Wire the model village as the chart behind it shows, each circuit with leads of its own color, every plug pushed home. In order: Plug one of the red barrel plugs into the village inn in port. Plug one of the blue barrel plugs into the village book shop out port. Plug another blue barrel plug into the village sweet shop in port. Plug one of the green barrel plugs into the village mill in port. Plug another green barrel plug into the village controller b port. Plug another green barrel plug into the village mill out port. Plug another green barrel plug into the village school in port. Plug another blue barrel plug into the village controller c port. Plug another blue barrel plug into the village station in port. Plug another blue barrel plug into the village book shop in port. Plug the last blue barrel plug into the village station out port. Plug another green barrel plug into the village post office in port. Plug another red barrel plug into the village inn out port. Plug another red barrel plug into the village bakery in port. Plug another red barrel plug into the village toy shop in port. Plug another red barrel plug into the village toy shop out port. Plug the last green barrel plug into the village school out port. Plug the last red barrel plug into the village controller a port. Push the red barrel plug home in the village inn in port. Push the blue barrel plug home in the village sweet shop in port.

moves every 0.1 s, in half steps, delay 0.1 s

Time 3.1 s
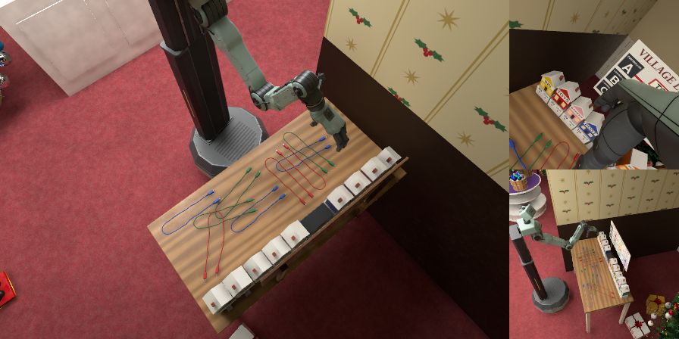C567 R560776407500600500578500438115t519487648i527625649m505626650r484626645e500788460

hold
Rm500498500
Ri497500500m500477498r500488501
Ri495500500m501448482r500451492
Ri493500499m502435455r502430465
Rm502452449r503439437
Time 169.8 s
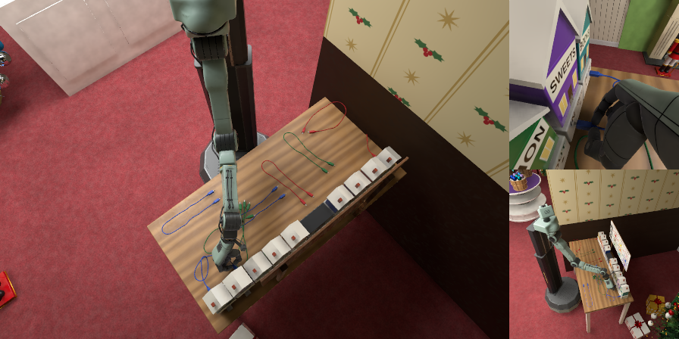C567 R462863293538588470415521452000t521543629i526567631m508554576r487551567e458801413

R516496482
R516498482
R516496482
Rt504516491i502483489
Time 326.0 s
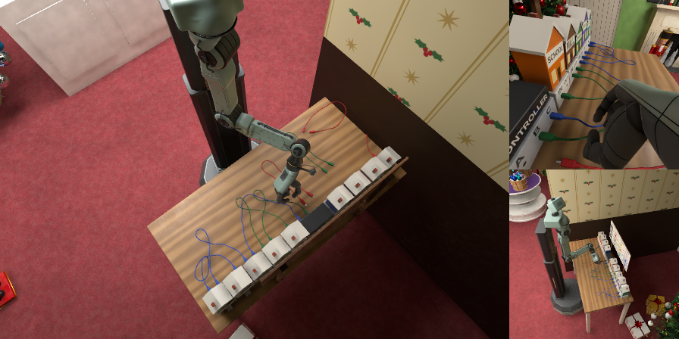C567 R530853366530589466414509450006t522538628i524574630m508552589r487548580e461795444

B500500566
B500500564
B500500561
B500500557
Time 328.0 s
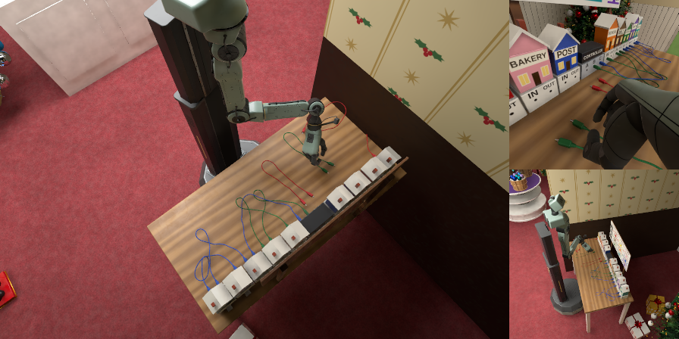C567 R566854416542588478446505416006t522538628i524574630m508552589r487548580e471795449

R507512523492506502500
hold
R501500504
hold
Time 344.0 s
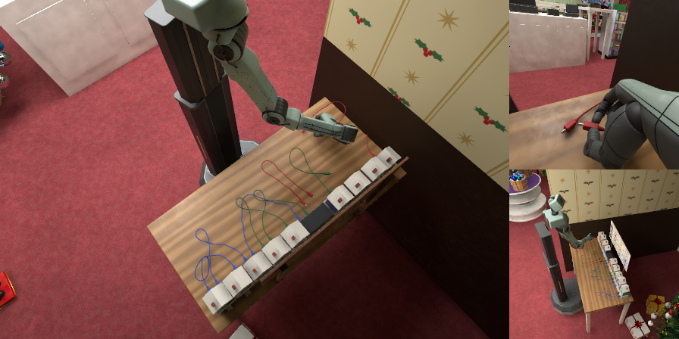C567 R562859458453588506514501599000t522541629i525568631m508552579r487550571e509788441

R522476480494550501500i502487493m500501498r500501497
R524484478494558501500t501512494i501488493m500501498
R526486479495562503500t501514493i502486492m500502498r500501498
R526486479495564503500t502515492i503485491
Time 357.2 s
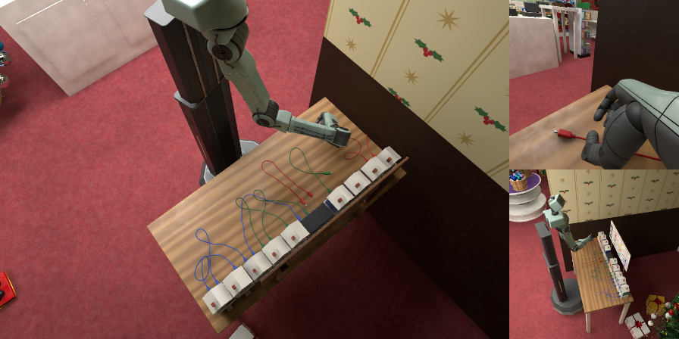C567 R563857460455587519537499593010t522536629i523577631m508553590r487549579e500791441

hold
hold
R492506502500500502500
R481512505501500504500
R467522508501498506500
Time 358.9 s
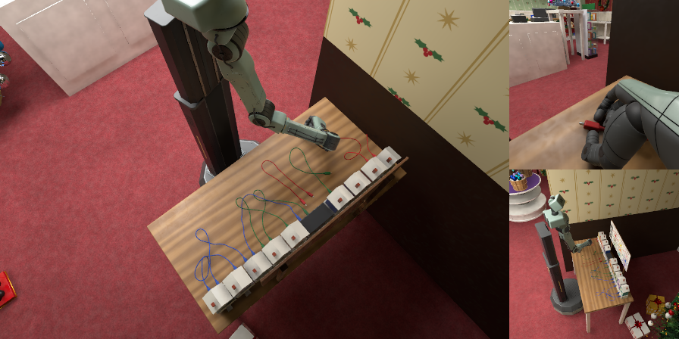C567 R549869464447583519535500594010t522536629i523577631m508553590r487549579e496792442

Rt500504500i501495500
Ri501495500
Ri501495500
Rt500502500i500495500
Ri500495500
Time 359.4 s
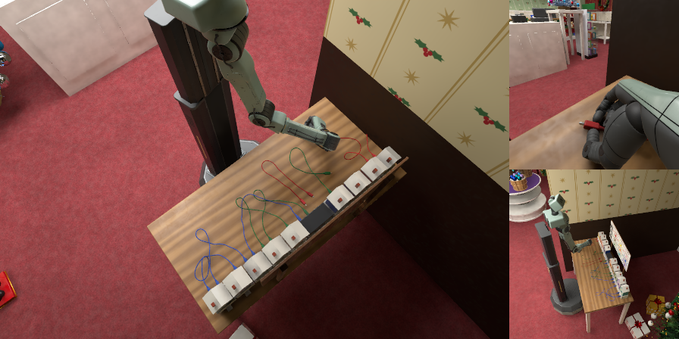C567 R549869464447583519535500594004t522540629i524572631m508553590r487549579e496792442

Rt500502500i501495500
Rt500502498i501496498m500500499
Rt501510495i502490494m500500497r500500497
Rt502517491i503484490m500499496r500500496
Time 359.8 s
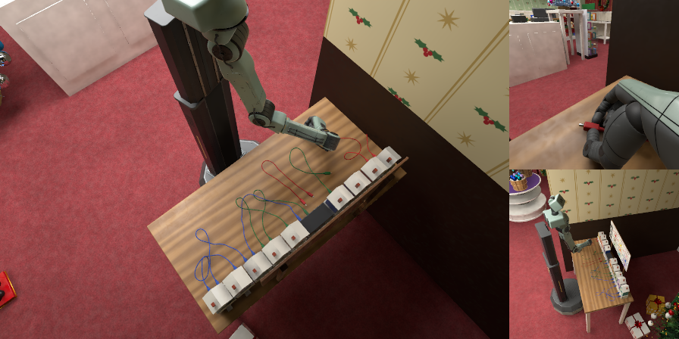C567 R549869464447583519535500594002t522540629i525568631m508553590r487549579e496792442

R502500500500502500500m500500496
R510490500500508500500t501513495i502488494m500500496r500500497
R522478497500516500500t501511495i502489494m500500496r500500497
R539460493500530498500t501508497i502492496m500500496r500500497
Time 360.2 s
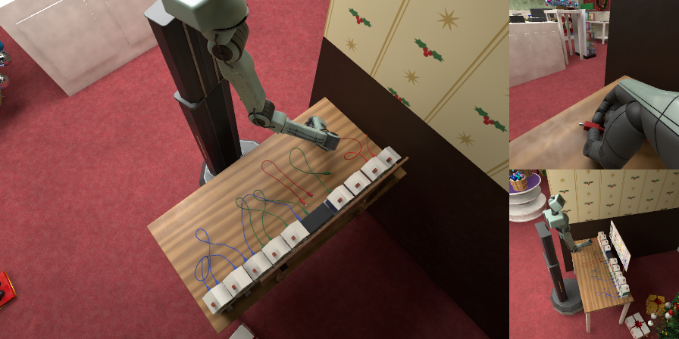C567 R550868464448583521537500593000t522541628i524568631m508553585r487549575e496792442

R553442491500544498500m500500496r500501497
R557432491500556498500t501509496i502491495m500500496r500501497
R555430489500562498500t501511495i501489494m500500496r500501497
R551430490500562498500t502512494i502487493r500501497
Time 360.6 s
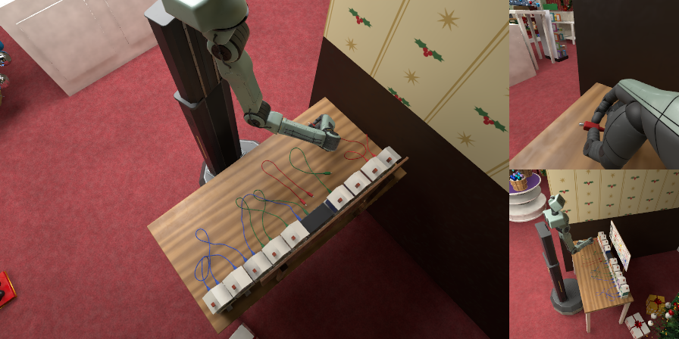C567 R562856462458584535564500576000t522541629i525568631m508553580r487549571e490793443

R545432491500562498500t502514493i503486492m500501498
R539436491500564500500t502516492i503484491r500501498
R533438490498564500500t502517491i502483490m500501499r500501499
R527442492498564499500
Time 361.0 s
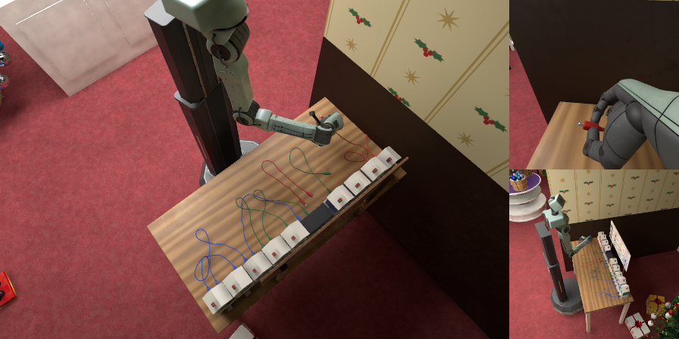C567 R573841461479584550593501538000t523541629i528567631m508553577r487551568e478795446

R521446493498562499500
R515450492498560499500i503483489
R509454494498556499500
R503460495498552500500
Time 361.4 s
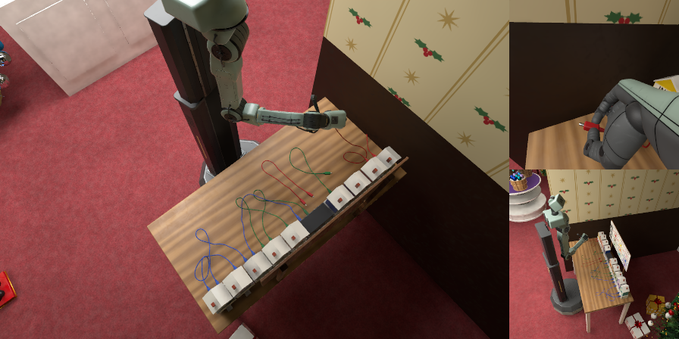C567 R579829459504585552600501491000t522541629i524568631m508554576r487551568e465795451

R499466496498550500500
R497468497498548499500
R493470496498546500500
R491472496498546500500
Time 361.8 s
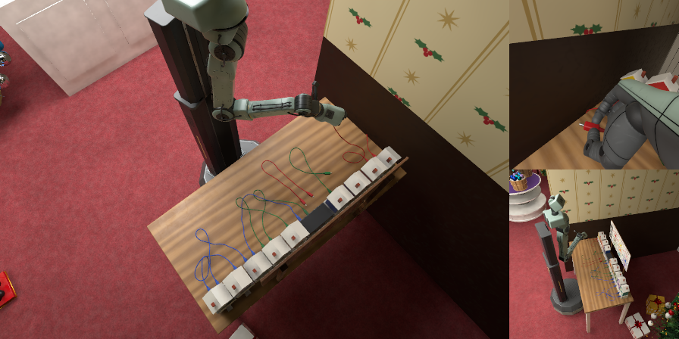C567 R580820457525586545587501450000t522541629i524568631m508554576r487551568e453794450

R489472496498546500500
R483474496499548502500
R481476496499550502500
R474476496499554502500
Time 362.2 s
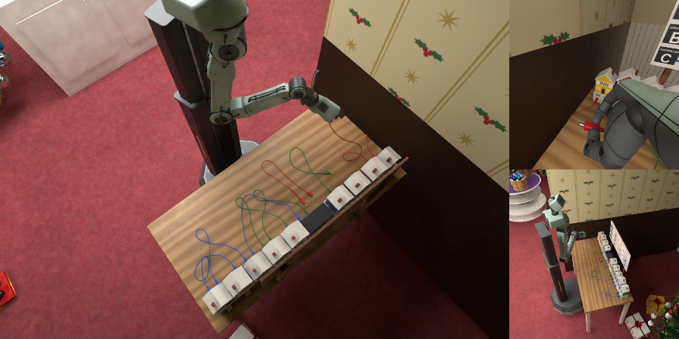C567 R578814456537586534566501425001t522541629i524568631m508554576r487551568e452793447

R468474495499560502500
R466486487499562504500
R470502478499560506500
R485528462504558507500
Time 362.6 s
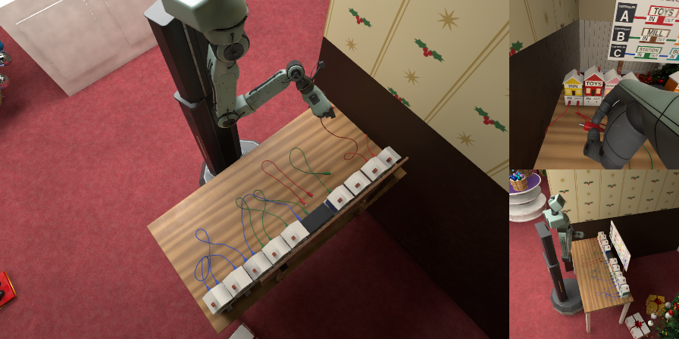C567 R571809453548586514528501404001t522541629i524568631m508554576r487551568e458794444

R503552444506556509500
R516570430508556508500
R525578424510556508500
R528580419510554506500
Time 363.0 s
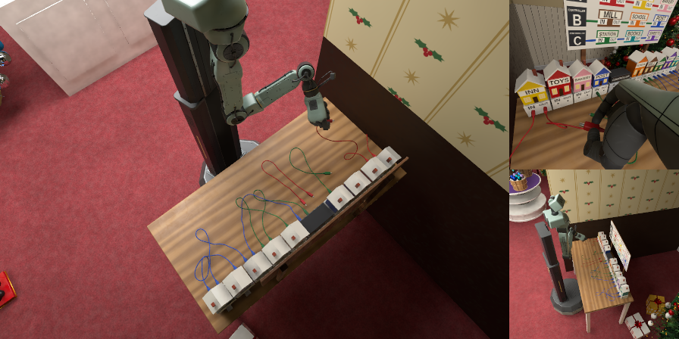C567 R571819441547588497484506401001t522541629i524568631m508554576r487551568e467795448

R528580419510554506500
R528580419511554504500
R528578419511554502500
R527576422510552500500
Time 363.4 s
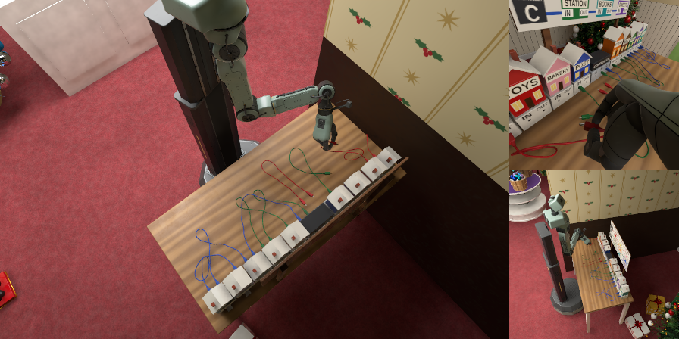C567 R578839420541590485441513420001t522541629i524568631m508554576r487551568e487794450

R526572428508548500500
R526568434508542500500
R525560441508532500500
R523548451504520499500
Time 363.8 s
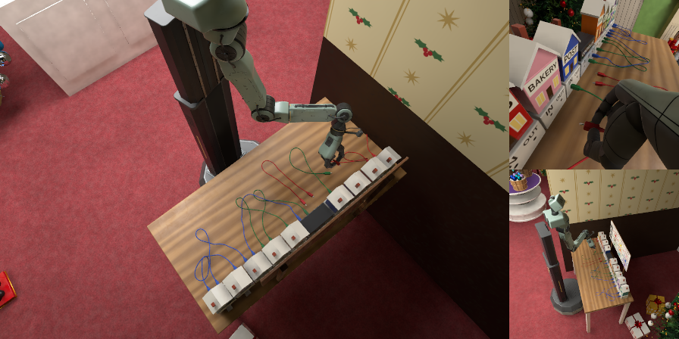C567 R583853406536591478420518443001t522541629i524568631m508554576r487551568e500791447

R520536464502508500500
R515524476
R511514485500500500500
R506508492
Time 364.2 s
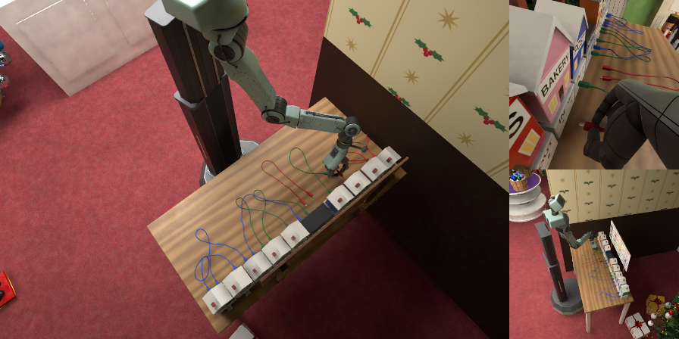C567 R587862397534591477415519451001t522541629i524568631m508554576r487551568e510787443

Rt503515492i503485490
Rt502511495i502489493m500501499r500501499
Rt502508497i501492495
hold
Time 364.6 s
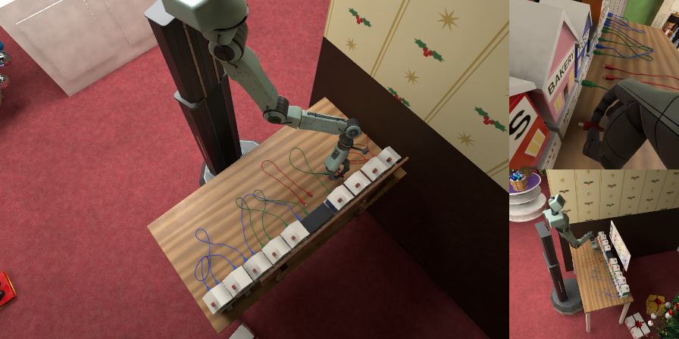C567 R588863396534591477415519451001t523541629i525568631m508554575r487552567e511787442

hold
R495496505t501508496
R489492513502500500500
R477488524502498500500
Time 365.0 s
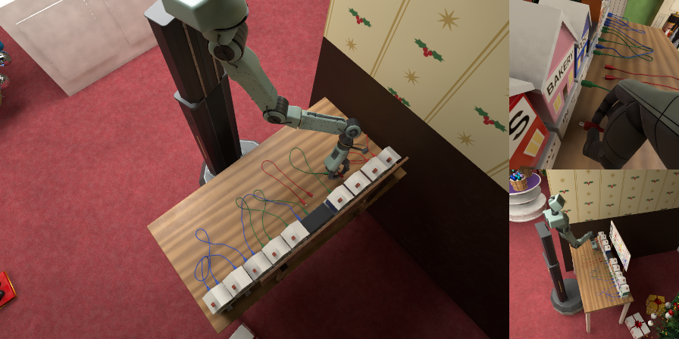C567 R588862396534591477415519451002t523541629i524568631m508555575r487552567e510787442

R467482533502496500500
R457482543504494501500t501509496i502491495m500499501
R448486551506492501500t501511495i502489494
R439492555506490501500t501513494i502488493
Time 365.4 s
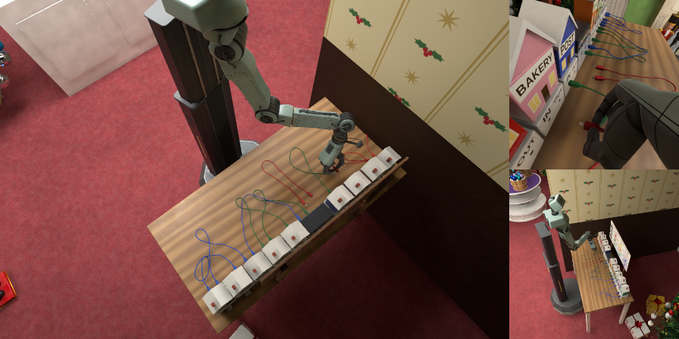C567 R581859404535592480416521450002t523541629i525568631m508555575r487552567e501791445

R432496561508490500500t502514493i503486492
R429496566510490500500t502516492i503485491
R429498566509490502500t502518491i503483489
R429500566509490502500
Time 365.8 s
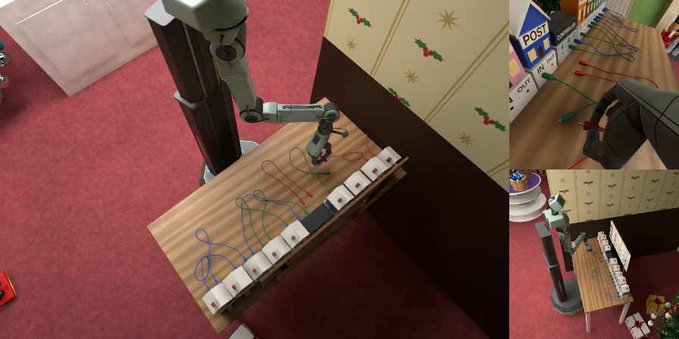C567 R567857418536592488420524445000t523541629i528567631m508554576r487552567e483795449

R429500564511490502500t502517491
R427500565511488502500
R427498566510488500500
R427498566511490502500
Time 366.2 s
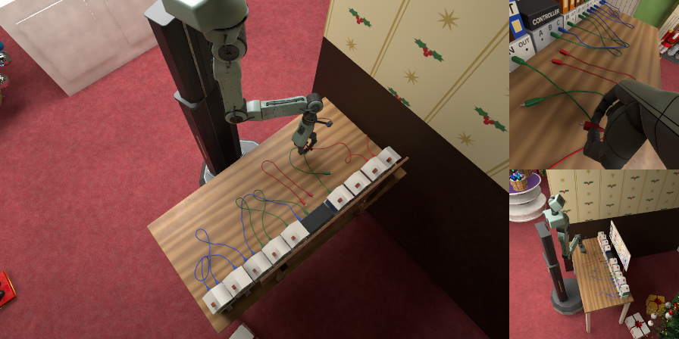C567 R549857434536593498425528439000t522541629i526567631m508554576r487552567e461795448

R429500566511490502500
R436500560511490502500
R444500552509490502500
R458500539506492501500
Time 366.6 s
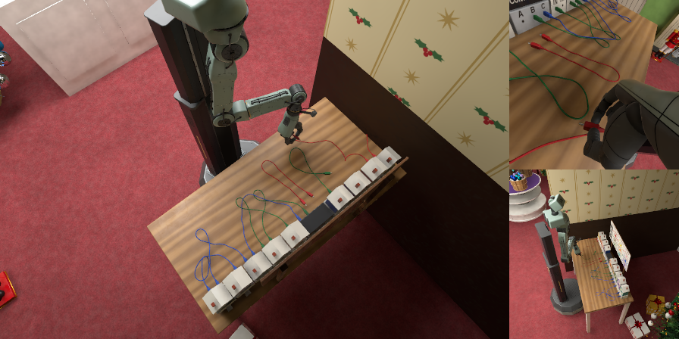C567 R536856447536593505429531436000t522541629i526567631m508554576r487552567e452793443

R473500525506496501500
hold
R497500503t503516492i502485490
Rt503511495i501489493m500501499
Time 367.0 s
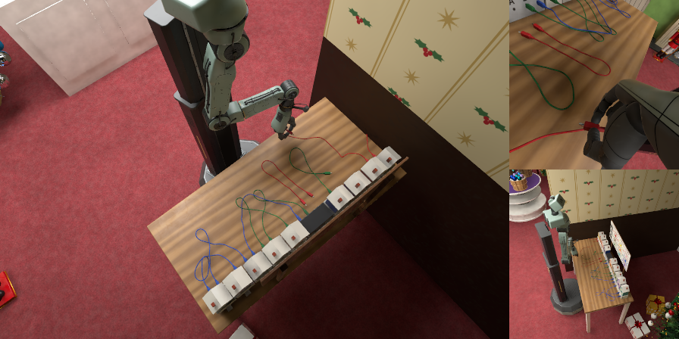C567 R529856453536593510431533435000t522541629i526567631m508554576r487552567e447792439

Rt503508496i501492495
hold
Rt501508496
R502500500
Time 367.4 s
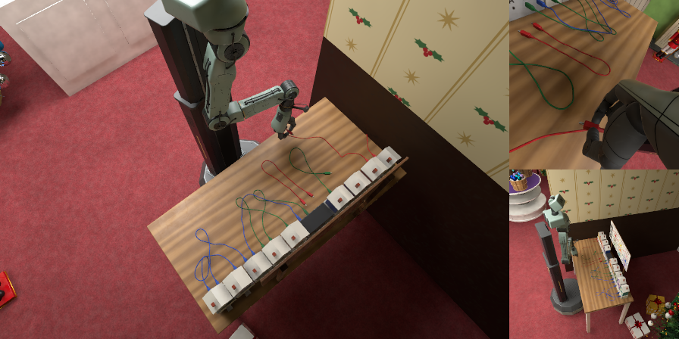C567 R529856453535593510431533435002t524541629i525567631m508555575r487552567e447792439

R511502495
R522502491498502500500
R542502480494506499500
R565502470492508500500
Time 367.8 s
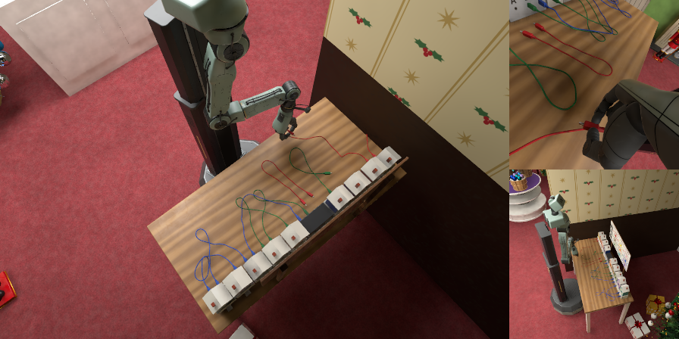C567 R533856452535593509431532436002t523541629i525567631m508555575r487552567e452793442

R580502465491510498500t501509496i501491495m500499501
R588502463489510498500t501511495i501490494
R591504460489510498500t502513494i502488493
R591502458489510498500t502515493i503487492
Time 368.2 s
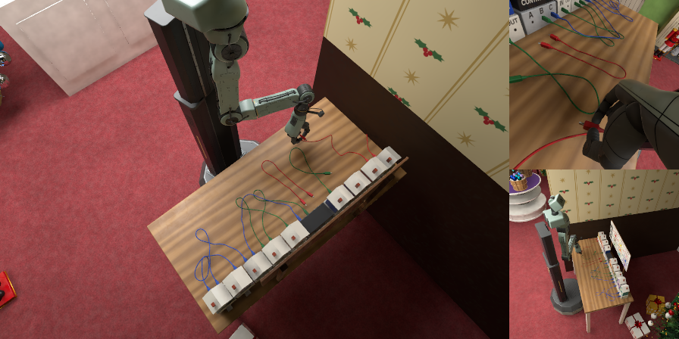C567 R551857443536593500426529439001t523541629i524568631m508554576r487552567e468795448

R587502459489510498500t502516492i503485491
R581502458489510498500t502518491i502483489
R568502455491510498500t502517491i501483489
R553502453491508498500
